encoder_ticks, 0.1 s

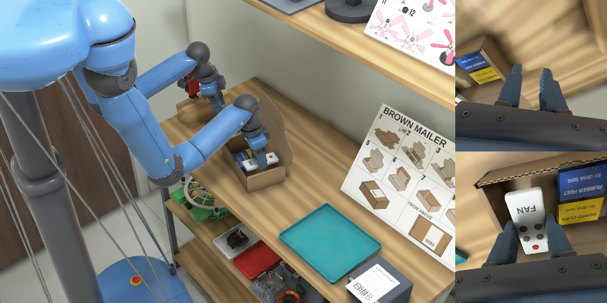R joints -19 9 90 -4 -91 24, 510 -81 79, 17 -2 -98, 9 100 0, 41. L joints -9 3 110 -1 -98 -27, 494 156 146, 26 -3 -97, 57 81 13, 28. Torso joints 769. Base. Camera -145 -1256 1282, 32 69 -65, 89 -46 -5
1827,2156,3076,1999,1016,2327,41,1951,2079,3301,2040,933,1737,28,769,0,0,2048

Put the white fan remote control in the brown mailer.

1826,2153,3010,1999,1085,2332,38,1951,2079,3301,2040,933,1737,28,769,0,0,2048
